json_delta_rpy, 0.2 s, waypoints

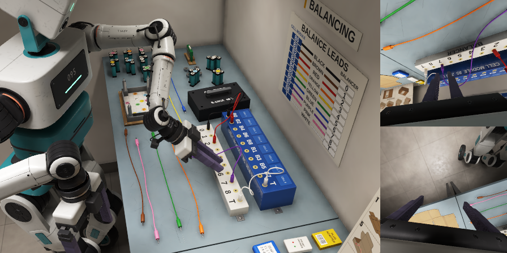R 379 -401 193, 9 0 -100, 0 100 0, 128. L 599 5 112, 70 18 -69, -25 97 0, 24. Base. Camera 730 -879 982, -19 75 -63, 97 25 0

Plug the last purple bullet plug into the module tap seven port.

{"right": {"position": {"x": 0.3, "y": 0.8, "z": 0.2}, "rotation": {"roll": -0.1, "pitch": 0.0, "yaw": 0.0}}, "left": {"position": {"x": -22.0, "y": 16.6, "z": 15.3}, "rotation": {"roll": -1.7, "pitch": 8.4, "yaw": -7.5}}}
